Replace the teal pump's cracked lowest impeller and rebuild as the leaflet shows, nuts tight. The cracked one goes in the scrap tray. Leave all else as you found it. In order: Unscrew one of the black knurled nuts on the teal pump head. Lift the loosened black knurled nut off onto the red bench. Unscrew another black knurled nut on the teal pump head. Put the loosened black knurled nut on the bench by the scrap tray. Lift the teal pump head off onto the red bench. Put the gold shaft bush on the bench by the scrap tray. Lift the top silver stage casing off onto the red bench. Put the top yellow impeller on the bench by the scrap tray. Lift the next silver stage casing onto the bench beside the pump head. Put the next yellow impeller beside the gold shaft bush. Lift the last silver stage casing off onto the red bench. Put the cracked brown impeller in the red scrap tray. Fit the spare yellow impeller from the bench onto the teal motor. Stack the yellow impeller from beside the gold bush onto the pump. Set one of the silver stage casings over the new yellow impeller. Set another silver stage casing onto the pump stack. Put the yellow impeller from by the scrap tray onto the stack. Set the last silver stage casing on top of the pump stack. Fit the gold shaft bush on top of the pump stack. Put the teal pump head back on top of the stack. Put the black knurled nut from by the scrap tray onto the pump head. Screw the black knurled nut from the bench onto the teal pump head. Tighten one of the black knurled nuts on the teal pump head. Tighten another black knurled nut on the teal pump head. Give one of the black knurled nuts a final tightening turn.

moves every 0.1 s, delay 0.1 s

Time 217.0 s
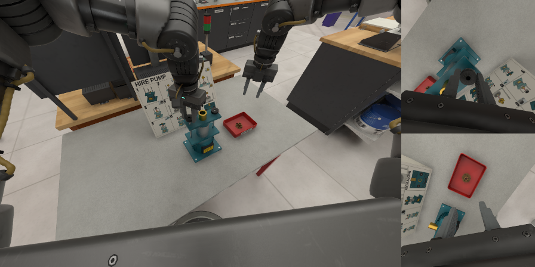C553 R555589370499600500593501464044e589500319 L490591336500600499410500544031e436503311 E494553

L500504500
L500507500
L500508500
L500507500
hold
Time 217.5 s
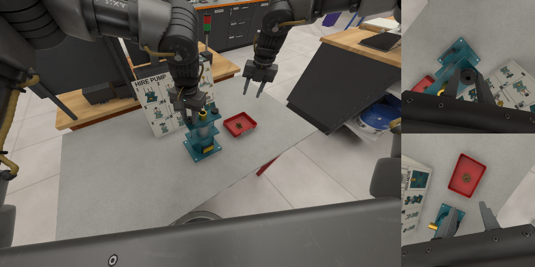C553 R555588370499600500593501464044e589500319 L490594336500600499409500541031e436505312 E494553

hold
hold
L500501499500513500500
L500501499500529500500
L500501499500544500500e503490495
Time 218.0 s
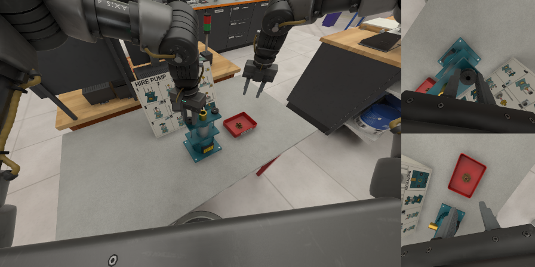C553 R555588370499600500593501464044e589500319 L490595337500600500414500551031e436505312 E494553

L500501499500554500500
L500501499500559500500
L500501499500560500500e505488492
L500501499500560500500
L500501499500560500500
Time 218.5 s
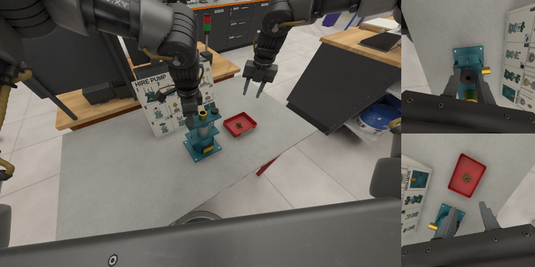C553 R555589370499600500593501464044e589500319 L490595336500600500491500600031e439500309 E494553

L499501499500560500500e507488492
L499501499500560500500
L499501499500560500500
L499501500500560500500
L499501500500559500500e509489491
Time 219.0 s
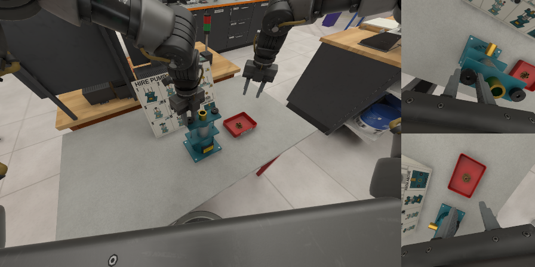C553 R555589370499600500593501464044e589500319 L490595336500600500582500558031e442495305 E494553

L499501500501559500500e505493495
L499501500501559500500
L500501500500560500500e498501501
L500501500500560500500
L500501500500560500500e498502501
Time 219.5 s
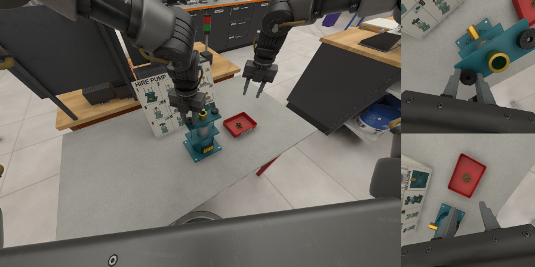C553 R555589370499600500593501464044e589500319 L490595336500600500591500459031e444492303 E494553

L500501500500559500500e498503502
L500501500500560500500
L500501500500560500500e500500501
L500501500500560500500e500501501
L500501500500559500500e498503502
